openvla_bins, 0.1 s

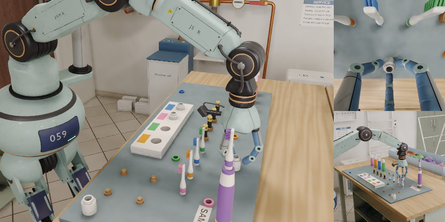R 173 116 781, 0 90 43, 77 -28 58, 32, tips 0 -23 146, 20 12 146, -21 12 146. Base. Camera 486, 0 -90 -43

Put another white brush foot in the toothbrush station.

128 128 128 128 128 128 50 128 127 128 130 130 128 126 128 128 128 128 128
